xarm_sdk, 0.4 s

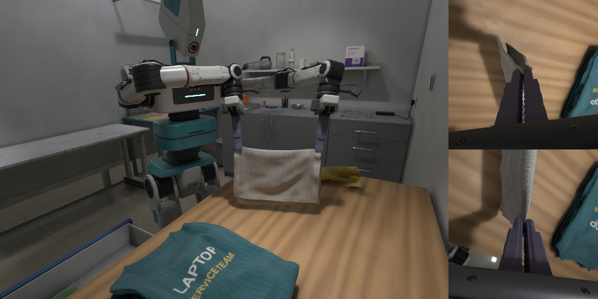R 437 -14 1042, 30 -15 -94, 59 -75 31, 4. L 640 158 1043, 10 -31 -95, 63 -72 30, 4. Base. Camera 1050 -559 1299, -75 59 -31, 62 78 -3
right.set_servo_cartesian([436.9, -14.1, 1042.0, 162.0, -7.7, 40.9])
right.set_gripper_position(29)
left.set_servo_cartesian([640.3, 157.8, 1042.6, 162.4, 6.9, 38.9])
left.set_gripper_position(29)
base.move(0.0, 0.0, 0.0)

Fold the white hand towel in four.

right.set_servo_cartesian([461.5, -56.2, 1039.9, 156.7, -7.7, 47.7])
right.set_gripper_position(0)
left.set_servo_cartesian([644.5, 136.7, 1039.9, 157.6, 5.2, 45.1])
left.set_gripper_position(0)
